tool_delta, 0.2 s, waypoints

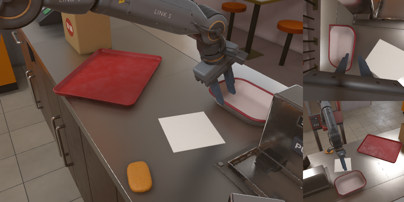R 232 456 708, 38 89 26, -74 45 -50, 38. Camera 550, 0 56 83, 100 -1 0

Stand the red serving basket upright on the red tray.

R501500522501500500500
